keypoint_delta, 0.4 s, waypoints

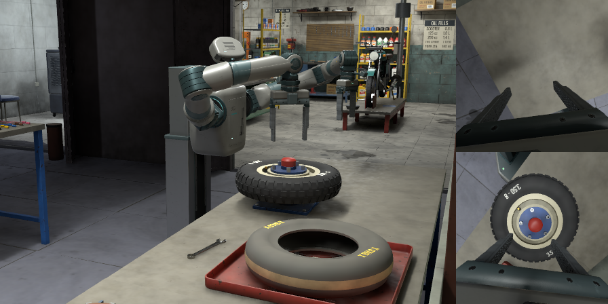R 216 337 1912, 0 100 0, 99 -1 16, 102. L 537 340 2481, -1 100 -1, -62 -1 -79, 114. Base. Camera 1354, 0 20 98, 100 0 0

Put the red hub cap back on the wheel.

R491480448473500495524501503 L500500499500500501500499501 B500500500
